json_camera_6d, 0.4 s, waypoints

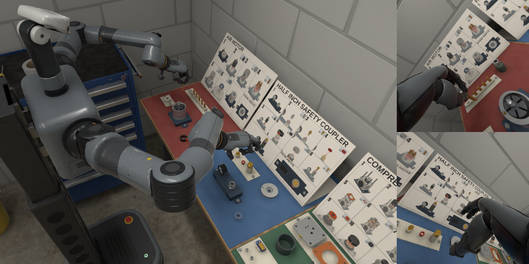R 164 70 1142, 32 59 74, 91 -41 -7, 78, tips 17 -1 123, 28 94 125, 6 94 125, -13 40 67. L -77 -236 1464, 8 53 84, -92 37 -15, 0, tips 19 -45 121, 25 -59 122, 6 -44 75, -13 -40 67. Base. Camera 1861, 0 -70 -71
{"right": {"position": [0.164, 0.070, 1.142], "rotation": [-0.264, -0.694, 0.670, 0.908, -0.412, -0.070], "gripper": 0.078, "thumb": [0.017, -0.001, 0.123], "index": [0.028, 0.094, 0.125], "middle": [0.006, 0.094, 0.125], "ring": [-0.013, 0.040, 0.067]}, "left": {"position": [-0.077, -0.236, 1.464], "rotation": [0.389, 0.762, -0.517, -0.918, 0.368, -0.149], "gripper": 0.000, "thumb": [0.019, -0.045, 0.121], "index": [0.025, -0.059, 0.122], "middle": [0.006, -0.044, 0.075], "ring": [-0.013, -0.040, 0.067]}, "base": [0.000, 0.000, 0.000]}

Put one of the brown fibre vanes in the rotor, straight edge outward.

{"right": {"position": [0.164, 0.070, 1.141], "rotation": [-0.263, -0.694, 0.670, 0.908, -0.412, -0.070], "gripper": 0.078, "thumb": [0.017, -0.001, 0.123], "index": [0.028, 0.094, 0.125], "middle": [0.006, 0.094, 0.125], "ring": [-0.013, 0.040, 0.067]}, "left": {"position": [-0.100, -0.177, 1.415], "rotation": [0.000, 0.794, -0.608, -0.993, 0.074, 0.097], "gripper": 0.000, "thumb": [0.022, -0.055, 0.117], "index": [0.024, -0.052, 0.120], "middle": [0.006, -0.044, 0.075], "ring": [-0.013, -0.040, 0.066]}, "base": [0.000, 0.000, 0.000]}
